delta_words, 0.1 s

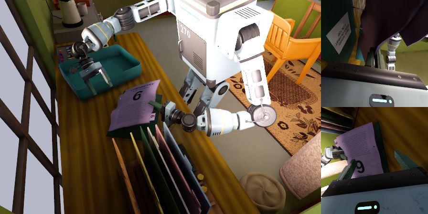R -277 660 736, 47 74 -48, -79 59 14, 110. L -27 692 670, -83 0 56, 0 -100 -1, 5. Base. Camera 813, 2 73 68, 100 -2 0

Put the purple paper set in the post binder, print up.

L right 2 down 10 tipright 2 close 5
